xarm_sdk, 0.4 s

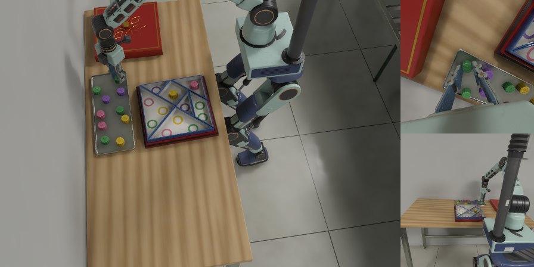R 622 45 39, 1 0 -100, -69 72 0, 29. Base. Camera 420 1099 1378, -6 -48 -88, -99 15 -1
arm.set_servo_cartesian([621.7, 45.1, 38.5, -180.0, 0.4, -136.4])
arm.set_gripper_position(178)
base.move(0.0, 0.0, 0.0)

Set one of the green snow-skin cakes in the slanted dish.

arm.set_servo_cartesian([621.4, 45.0, 67.8, -180.0, 0.4, -136.4])
arm.set_gripper_position(165)
base.move(-0.1, 0.1, 0.0)
